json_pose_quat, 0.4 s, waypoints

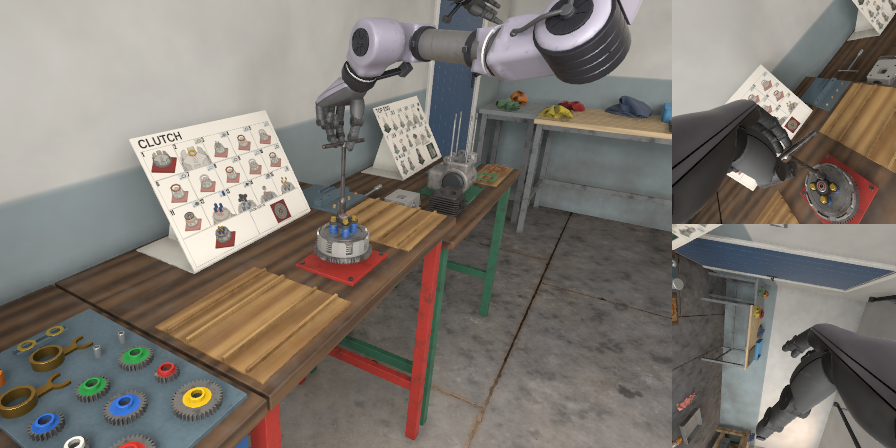R 642 -365 507, -59 -67 -45, 68 -71 16, 96, tips 15 -12 123, 26 105 124, 5 106 125, -16 106 122, -40 102 103. L 449 431 265, 0 0 -100, -99 10 0, 20, tips 15 -29 124, 22 -64 125, 5 -64 125, -11 -40 66, -27 -38 59. Base. Camera -246 1052 492, 69 -60 -40, -65 -76 2
{"right": {"position": [0.642, -0.365, 0.507], "rotation": [0.260, 0.804, 0.278, -0.457], "gripper": 0.096, "thumb": [0.015, -0.012, 0.123], "index": [0.026, 0.105, 0.124], "middle": [0.005, 0.106, 0.125], "ring": [-0.016, 0.106, 0.122], "little": [-0.040, 0.102, 0.103]}, "left": {"position": [0.449, 0.431, 0.265], "rotation": [0.001, 0.670, -0.743, 0.000], "gripper": 0.020, "thumb": [0.015, -0.029, 0.124], "index": [0.022, -0.064, 0.125], "middle": [0.005, -0.064, 0.125], "ring": [-0.011, -0.040, 0.066], "little": [-0.027, -0.038, 0.059]}, "base": [0.000, 0.000, 0.000]}

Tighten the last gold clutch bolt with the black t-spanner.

{"right": {"position": [0.643, -0.365, 0.508]}, "left": {"position": [0.449, 0.425, 0.265], "rotation": [0.001, 0.696, -0.718, -0.004], "gripper": 0.012, "thumb": [0.015, -0.033, 0.124], "index": [0.022, -0.060, 0.125], "middle": [0.005, -0.060, 0.125], "ring": [-0.012, -0.040, 0.065]}}
